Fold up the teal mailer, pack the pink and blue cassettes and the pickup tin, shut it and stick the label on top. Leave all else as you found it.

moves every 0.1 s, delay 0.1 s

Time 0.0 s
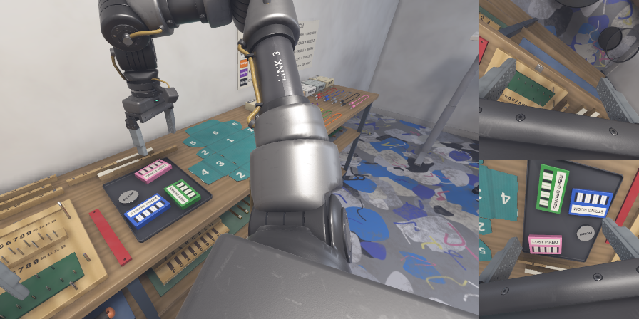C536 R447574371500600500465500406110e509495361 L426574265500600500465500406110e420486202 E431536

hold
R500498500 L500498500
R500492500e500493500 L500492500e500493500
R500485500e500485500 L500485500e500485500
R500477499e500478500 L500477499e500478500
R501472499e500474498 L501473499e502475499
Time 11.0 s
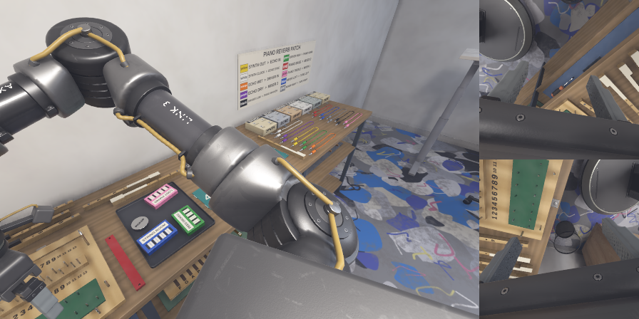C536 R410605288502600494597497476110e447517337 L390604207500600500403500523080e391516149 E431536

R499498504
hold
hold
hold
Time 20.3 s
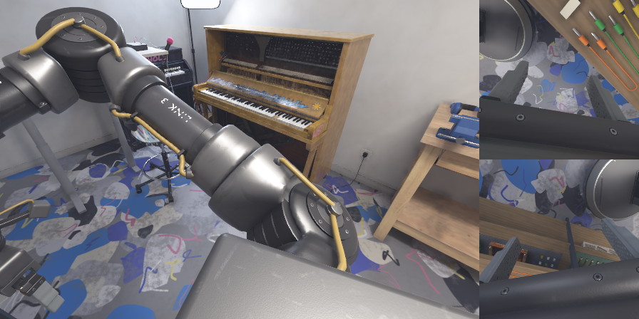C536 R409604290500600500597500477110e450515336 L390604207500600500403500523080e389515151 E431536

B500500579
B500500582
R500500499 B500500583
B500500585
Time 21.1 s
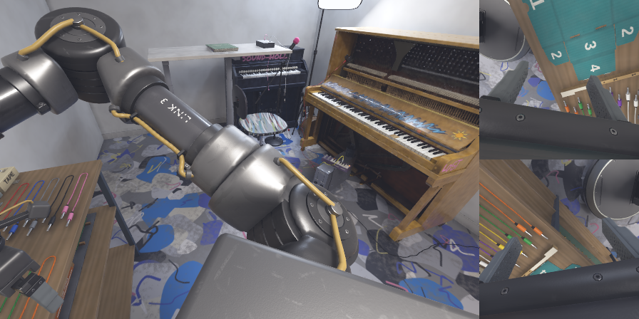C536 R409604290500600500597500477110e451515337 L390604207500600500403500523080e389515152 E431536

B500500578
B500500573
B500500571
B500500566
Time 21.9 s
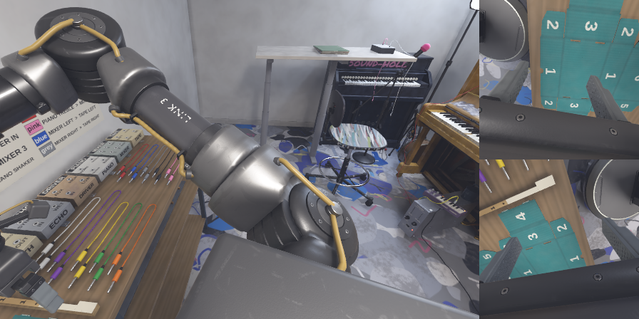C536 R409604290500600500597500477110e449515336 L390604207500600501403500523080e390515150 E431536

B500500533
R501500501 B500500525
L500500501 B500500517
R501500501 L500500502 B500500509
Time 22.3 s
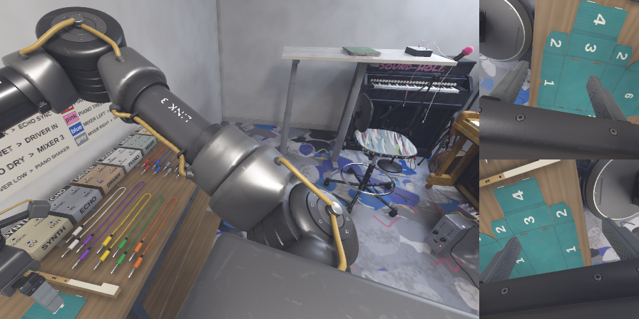C536 R409604290500600500597500477110e448515335 L390604207500600501403500523080e390515149 E431536

hold
hold
R500500501
hold
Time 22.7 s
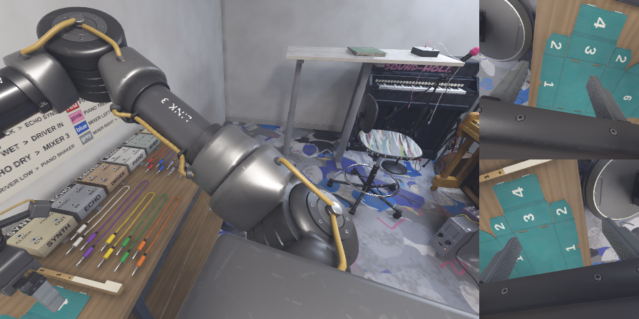C536 R409604290500600500597500477110e447515335 L390604207500600500403500523080e391515148 E431536

hold
E502500
E515504
E540510
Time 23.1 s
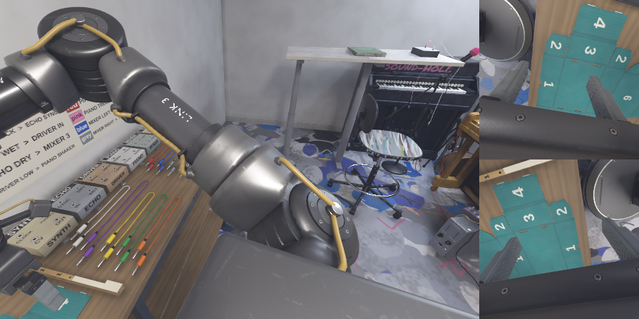C536 R409604291500600500597500477110e448515335 L389604208500600500403500524080e390515149 E431536

E572519
E604526
E630533
E648538
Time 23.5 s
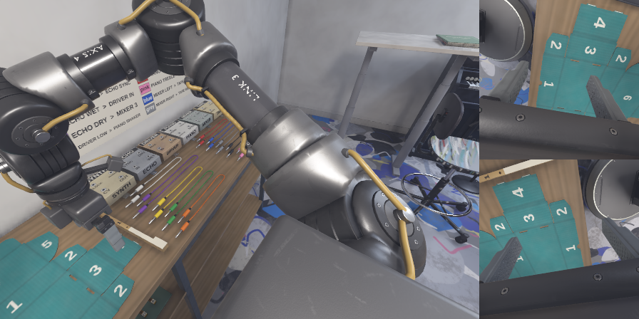C540 R434602317500600500585500448110e484513347 L389602244500600500415500552080e372514188 E449540

E655540
E651539
E638535
E615529
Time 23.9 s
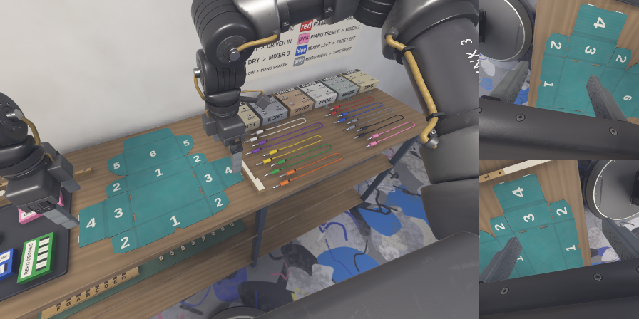C549 R493599341500600500543500410110e551510340 L416599304500600500457500590080e371510266 E482549

E584521
hold
hold
hold
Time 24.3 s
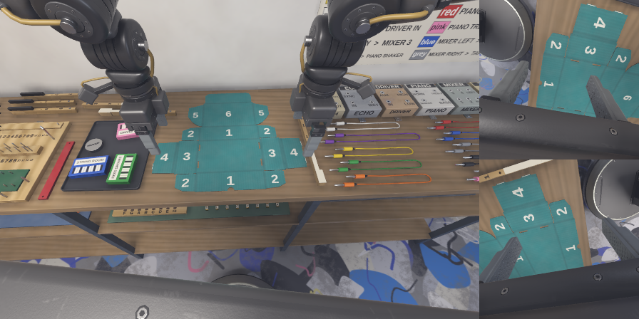C555 R540596336500600500502500400110e593508310 L455596334500600500498500600080e398508318 E506555

hold
hold
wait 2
R497513516502497500460 L501513516502502500460
R493526533504495500460 L503526532504504501460
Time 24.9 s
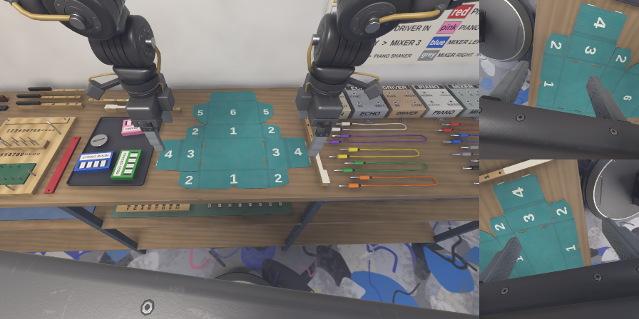C555 R541597336500600500501500400110e594508309 L456596335500600500500500600080e399508320 E507555

R491535544505494499460 L503535543505506501460
R491536547505493499460 L503536546505506501460
R491535545506493499460 L502535544505506501460e515523515
R491534543506493499460 L503534542506506501460e516522514
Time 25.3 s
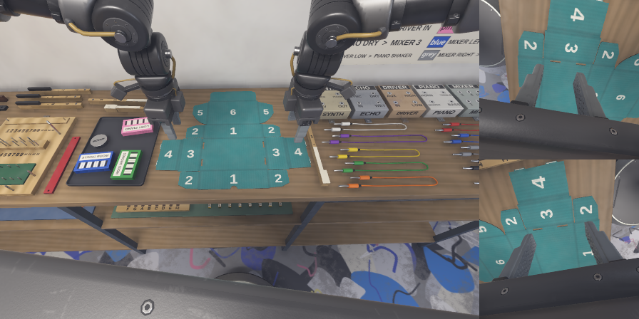C555 R538610352501600506510505401060e586516314 L457609351499600506507494600040e404516325 E507555

R491533543506493500460 L503534542506506501461e516523513
R490535544506493500461 L504535543506506500500e516524512
R490535545506493499500 L503535544506506500500
R490535544506493499500 L503535544506506501500
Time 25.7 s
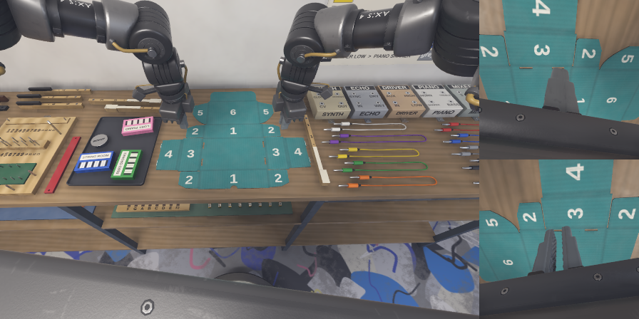C555 R534623369500599513519512403003e576527320 L458623368499599513515487598000e410525331 E507555

R491534544506493499500 L503534544506506501500
R491532541506493500500 L504532541506506501500
R494521528505496500500 L503521527504504500500
R497509513503498500500
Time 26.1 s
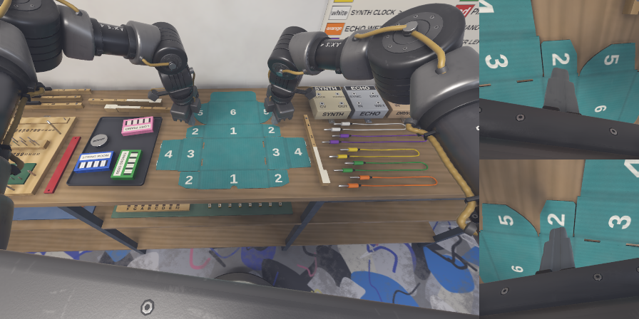C555 R531636385500598519528519406000e563541323 L459636384499598519523481596000e418536335 E507555

hold
L500498498501500500500
hold
hold
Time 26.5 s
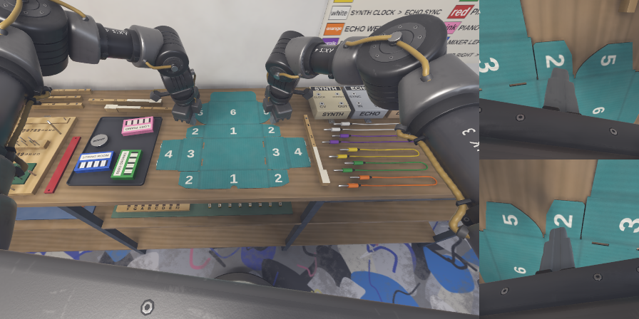C555 R530637387500598521528520406000e560544323 L459636385500598521524480595000e419538336 E507555

L500501501
R500501500 L500501501
R500500500
hold
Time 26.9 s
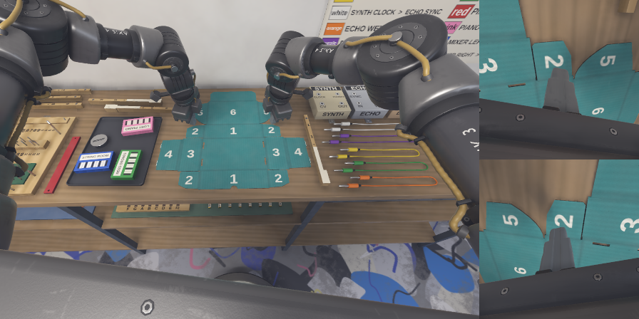C555 R530637387499598521528520406000e560544323 L459637385500598521523480595000e419538336 E507555

hold
hold
R500513500e499514501 L500512500
R500524500e497526501 L500523500
R500527499 L500527500
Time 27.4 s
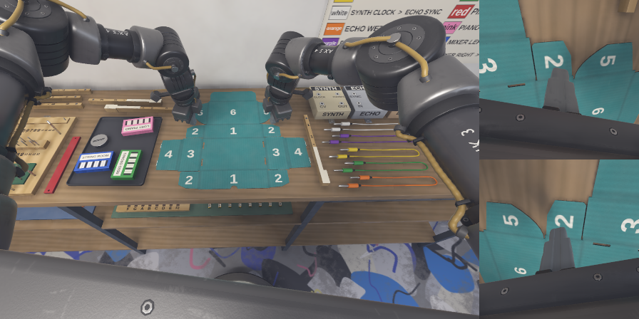C555 R530638387499598521528520406000e560546323 L459638386500598521523480595000e420539336 E507555

R500521500 L500521501
R499515500 L500515500
R500511499 L500511498
R500506500 L500506499
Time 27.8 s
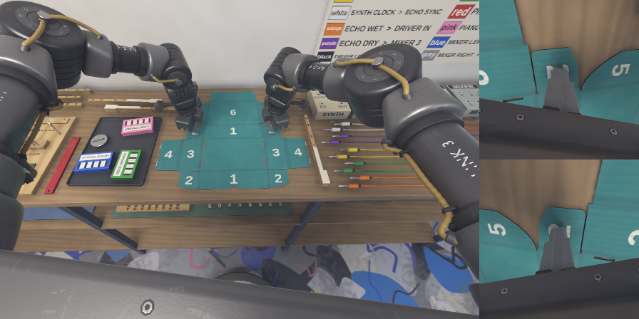C555 R530647387499598521528520406000e559554322 L459647385499598520524480595000e421546336 E507555

hold
hold
R500503492 L499502492
R499503484 L499502484e486503498
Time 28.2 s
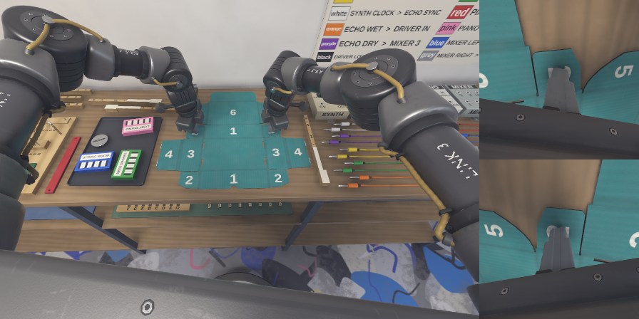C555 R530648387499598521528520406000e558556323 L459648386500598521523480595000e421547337 E507555

R499503477 L498503478e483504497
R498503476 L498503476
R498503476 L497503477
R498503476 L497503477
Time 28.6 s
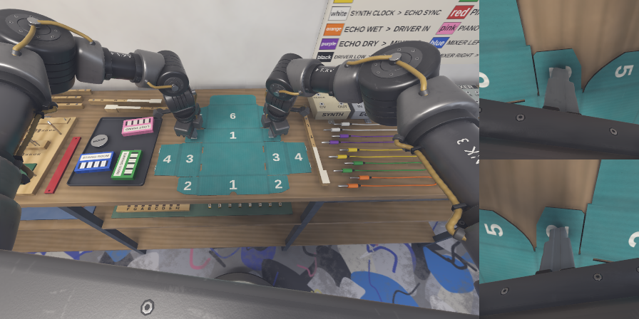C555 R530648382499598522528521406000e565553323 L459648380500598522523479595000e416547336 E507555

R498503476 L497503477
R498503478 L498503478
R499503484 L498503485
L499502492
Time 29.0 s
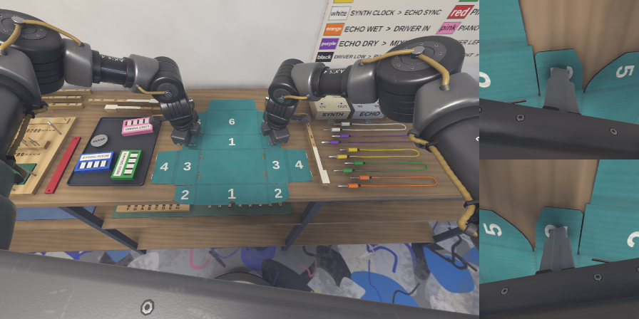C555 R529648373499598522528521406000e571551323 L458648372500598522523479595000e412547335 E507555

hold
hold
hold
R500488499499501501540 L500491501
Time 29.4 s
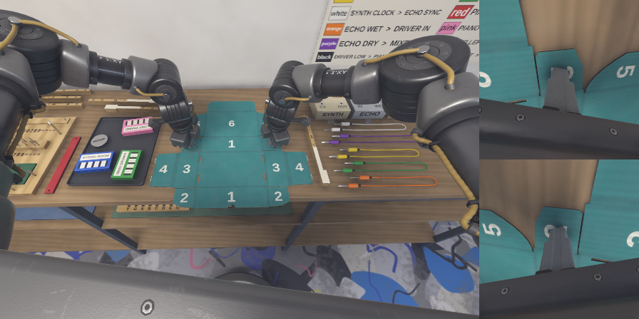C555 R529648371499598521528521406000e572551323 L458648369500598521523479595000e411547335 E507555

R500474494499501504500 L503481501499502500500
R497470476499501513500 L512481494500505501500
R494476453498501523500e571492487 L521491482500509502500
R493481440497502529500 L529499475500511503500
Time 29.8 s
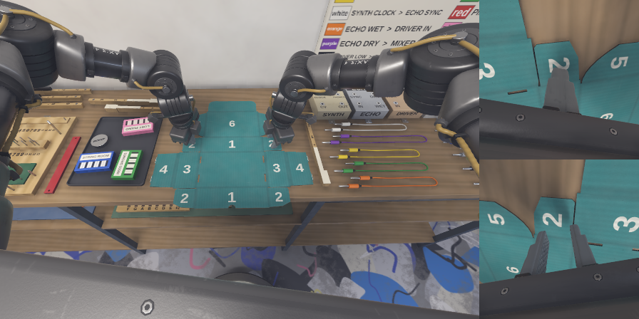C555 R528640365489597520525522406037e580546322 L461643368500598521528480594000e413543334 E507555

R493482437497502531500 L530501475500511503500
R492482437497502531500 L529503475500511503500e526500505
R491481437497502530500 L526503476500511502500e525499504
R491480438498502530500 L520505481500509501500e521501503
